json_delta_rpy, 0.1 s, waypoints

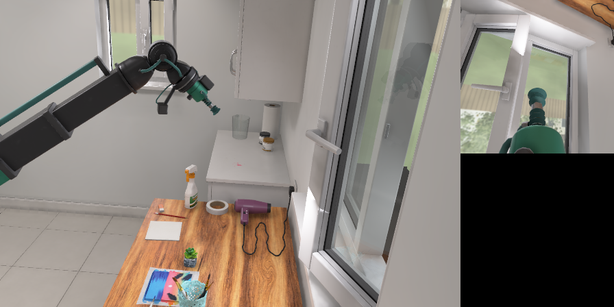R 254 -761 1495, 15 -69 -71, 83 48 -28, 40. Camera -721 -829 1780, 93 3 -38, 5 -100 5

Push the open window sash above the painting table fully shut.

{"arm": {"position": {"x": -60.5, "y": -50.2, "z": 31.5}, "rotation": {"roll": 1.0, "pitch": -8.9, "yaw": -8.2}}}
